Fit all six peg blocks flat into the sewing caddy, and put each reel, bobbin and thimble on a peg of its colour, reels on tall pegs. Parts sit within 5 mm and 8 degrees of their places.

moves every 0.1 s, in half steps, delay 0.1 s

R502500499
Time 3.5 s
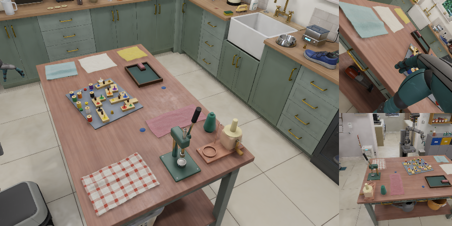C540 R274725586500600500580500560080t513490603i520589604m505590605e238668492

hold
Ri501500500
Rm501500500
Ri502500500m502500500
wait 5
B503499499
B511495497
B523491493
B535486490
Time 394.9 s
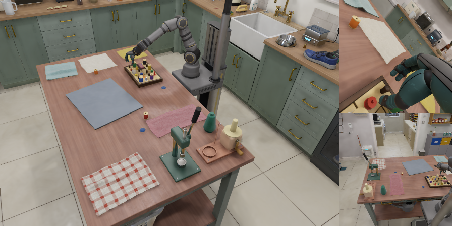C540 R434747682487599507426485565041t513513605i520566606m505566605e525675698

R384504487509460516500
R384504487506460515500
R382504488508460514500
R382502488508460514500
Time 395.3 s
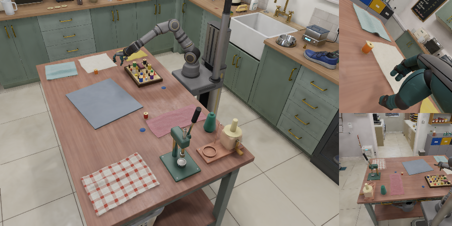C540 R413747679477597508414476544041t513513605i520566606m505566605e513683702

R382502488509460516500
R384502485506460515500
R386506487506462515500
R396512489505470513500
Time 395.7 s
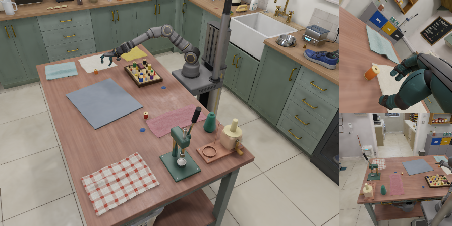C540 R391748677467594506408467520041t513513605i520566606m505566605e501695702

R412518491504478509500
R443524493502488506500
R471526497
R490518498
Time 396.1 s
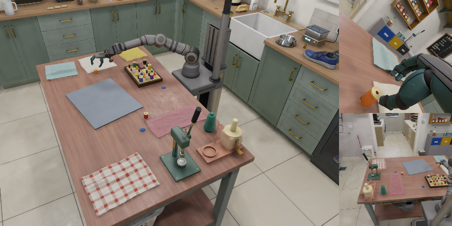C540 R375751675462593503408462506041t513513605i520566606m505566605e492711698

hold
hold
hold
hold
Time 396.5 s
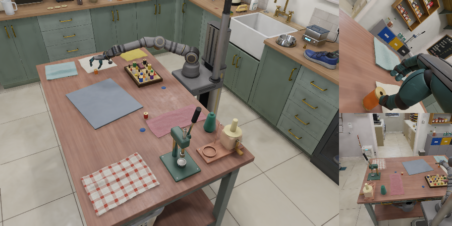C540 R373753675461592503408461505041t513513605i520566606m505566605e491713697

hold
hold
R503498501
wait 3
R499508498
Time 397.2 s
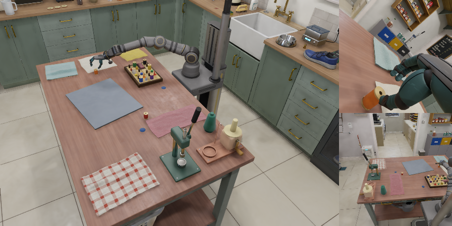C540 R374753675461592503408461505041t513513605i520566606m505566605e491713698

R499518498
R499532498498498501500
R500540500e496516510
R500540500e496516506
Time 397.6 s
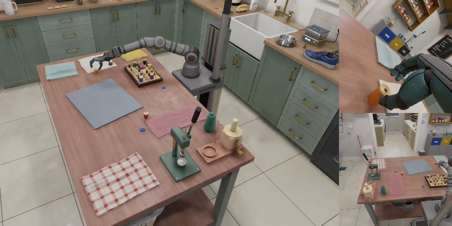C540 R374757675461592502408461505041t513513605i520566606m505566605e491714697

R500530500
R499516498
hold
hold
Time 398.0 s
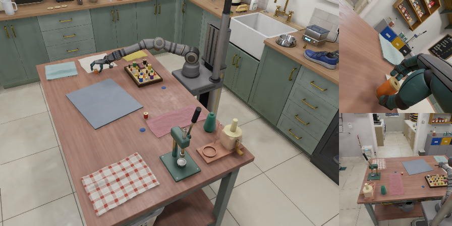C540 R373762675461592502408461505041t513513605i520566606m505566605e490716698

hold
R500502500t500504500i500496500m500497500
R500504500t500506500i500494500m500495500
Rm500495500
Rt500505500i500494500m500495500
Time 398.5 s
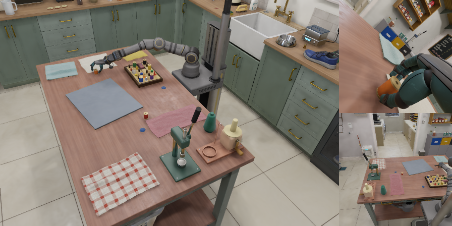C540 R373763675461592502408461505033t513517605i520562606m505563605e490716698

Rt500504500i500495500m500495500
Rt500504499i500497499m500498499
Rt500508498i500495499m500496499
Rt501511497i499495498m500495498
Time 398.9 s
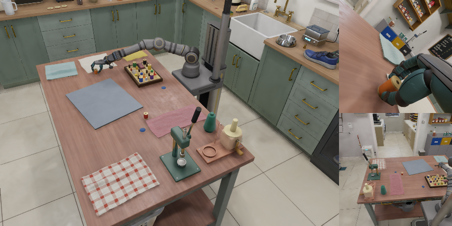C540 R373763675461592502408461505024t513521604i520557605m505559605e490716698

hold
Ri499495499m500495499
Rt500508498
R500498500
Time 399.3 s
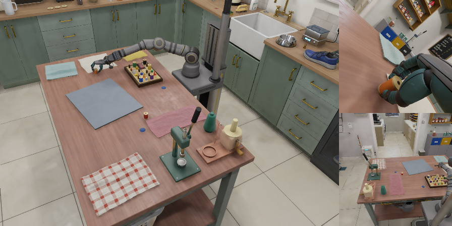C540 R373763675461592502408461505021t513523604i519555605m505558605e490716698

R500492500i500496499
R503484501
R504472500
R505464502
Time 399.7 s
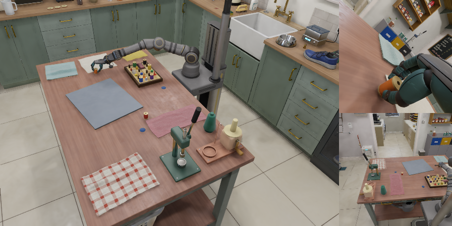C540 R374761675461592502408461505021t513523604i520555605m505557605e490716698

R506458500
R506458500
R504464500
R503476501
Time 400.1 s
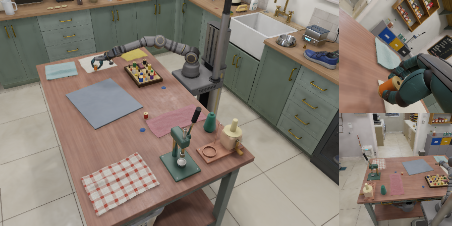C540 R375754675461592502408461505021t513523604i520555605m505557605e491712699

R501486502
hold
hold
hold
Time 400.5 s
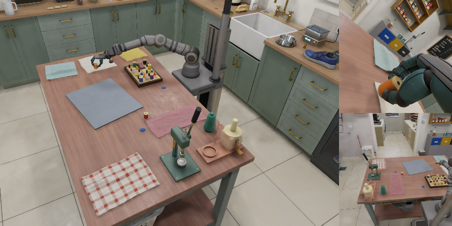C540 R375752675461592502408461505021t513523604i520555605m505557605e492711699

R508490499
R519480494500502500500
R546474490499506498500
R573476483500510496500e543422515
R599482478500516494500e557410511
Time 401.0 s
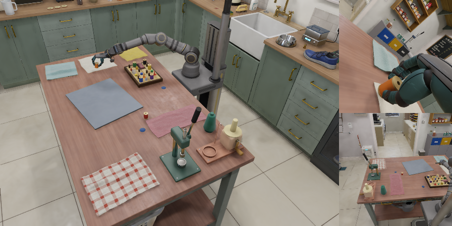C540 R378749674461592502408461506021t513523604i520555605m505557605e494706700

R617488473500520494500e564410502
R625492472501524491500
R627492471501524491500
R627492471500524489500
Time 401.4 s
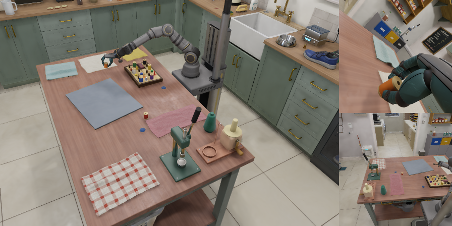C540 R398746670465593506408464516021t513523604i520555605m505557605e505689701

R627494471500524489500
R627494471500524489500
R626492469501524491500
R626492469501526491500
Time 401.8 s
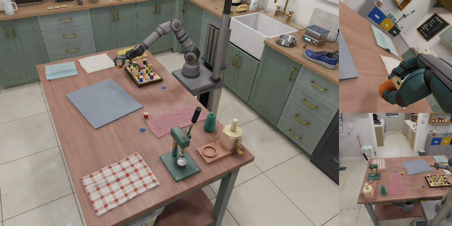C540 R422745665471595511410469530021t513523604i520555605m505557605e519678697

R626492469500526489500t500509498i499495499m500494498
R626492469500524489500
R624494470500524489500
R614500472499520492500
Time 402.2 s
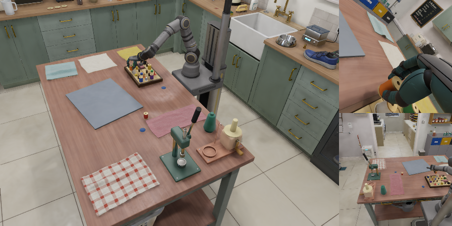C540 R445744661478596515414473544020t513522604i520555605m505557605e532671691

R596508475500514494500
R565520484
R535526490
R512520497499502498500
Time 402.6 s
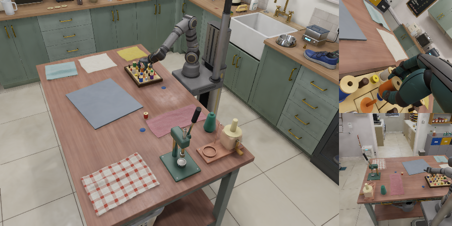C540 R464745657482597517418476552020t513522604i520554605m505557605e542669688

hold
hold
R497500499499500498500
hold
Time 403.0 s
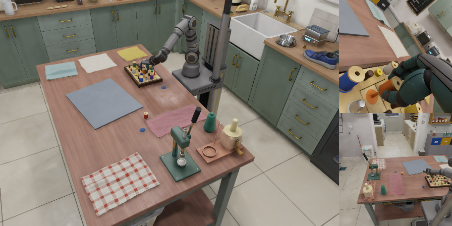C540 R465748656483597517419476553020t513522604i520554605m505557605e541669688

hold
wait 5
R497502503
R497504503496500500500
R497506503
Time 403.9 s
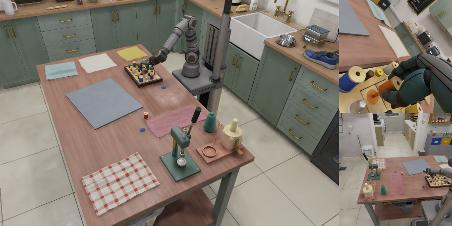C540 R465748656483597516418477553020t513522604i520554605m505557605e541669688

R496506502
R498508501
R498510501
R498512501
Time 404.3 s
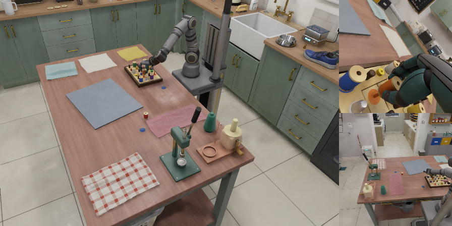C540 R465749656483598515418478554020t513522604i520554605m505557605e541669688

R498512501
R498512501
R500512500
R500512500e488504507
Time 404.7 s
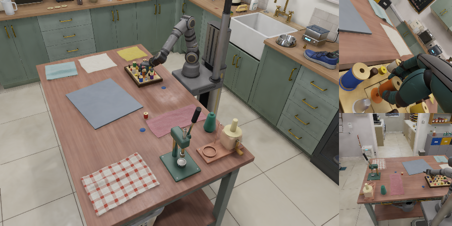C540 R465752656483598515418478554020t513522604i520554605m505557605e539670688

R500512500e486504508
R498512501
R498512501
R498512501
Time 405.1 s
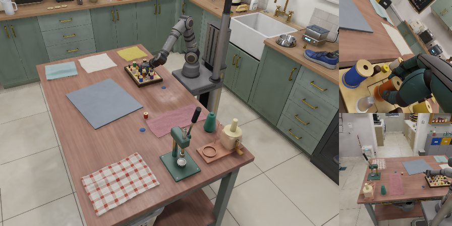C540 R465754656483598514418478554020t513522604i520554605m505557605e536670689

R498510501
R498508501
hold
hold
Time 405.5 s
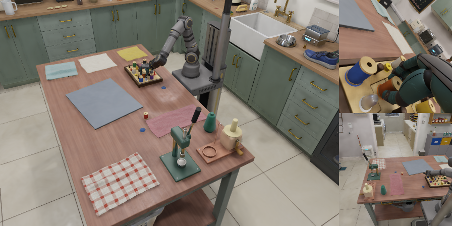C540 R465756656483598515418478554020t513522604i520554605m505557605e534671689

hold
Rt500505499i500498499m500498499
R498498501t500501500i500499500m500499500
Rt500499500i500501500m500501500
Rt500498500i500502500m500502500
R500498500t500498500i500503500m500503500
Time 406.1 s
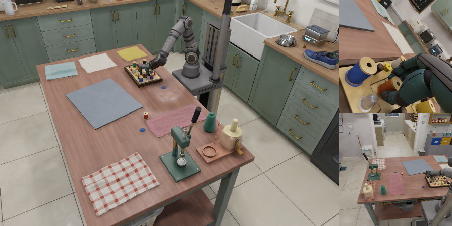C540 R465756656483598514418478554023t513521604i520555605m505558605e534671689

R501496502t500497500i500503500m500503500
R501488502t500495500i500507500m500504500
R499476498t500496500
R499456487498498501500m500503500
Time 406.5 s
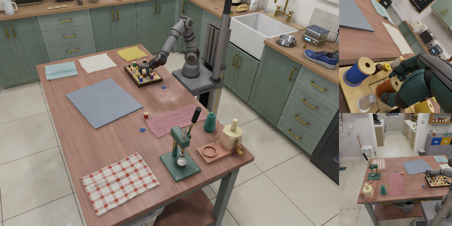C540 R465754656484598515418478554031t513517604i520560605m505562605e535671689

R501446471499494498500
R505456444499484498500
R508476419500472496500
R507494408500464494500
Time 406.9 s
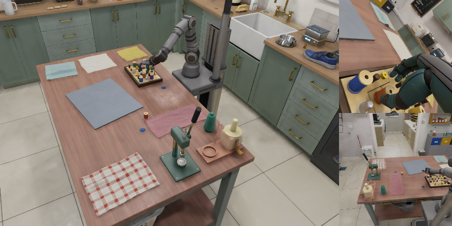C540 R466746649483598513415479549035t513515604i520563605m505564605e540670688

R507500408501460493500
R507504413500458494500
R508506414500456494500e461512499
R506504415500456494500
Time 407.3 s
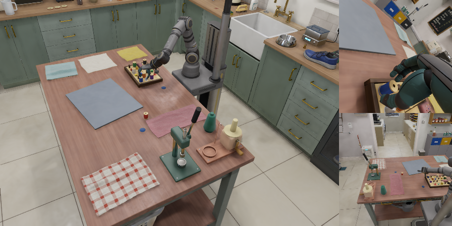C540 R467746633485598510405483525035t513515604i520563605m505564605e534671687

R506504415500458494500
R505504413500458494500
R508504414500458494500
R506504415499456492500
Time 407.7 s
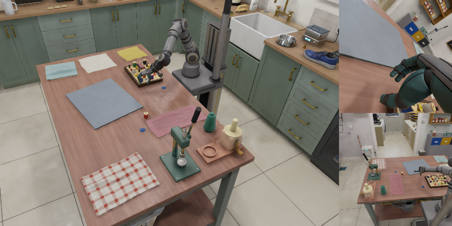C540 R469747616487599506401487498035t513515604i520563605m505564605e526674686

R506504415499456492500
R506504415500458494500
R508504414500458494500e453534476
R508504414500458494500e453538474
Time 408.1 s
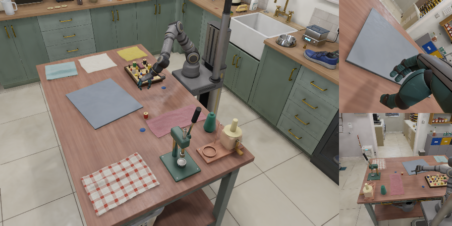C540 R471748600490599503405491471035t513515604i520563605m505564605e519679682

R506504415500458494500
R505504413500458494500
R507504413500456494500
R506504415499456492500
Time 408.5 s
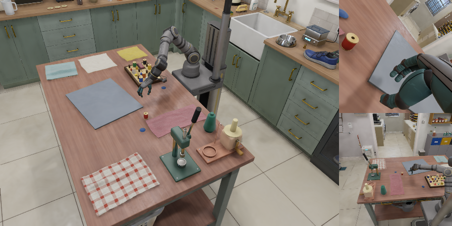C540 R472749584494600502415496447035t513515604i520563605m505564605e511686676

R508504414497458493500
R508504414497458493500
R507506413498458494500
R505512413500464496500e494574429
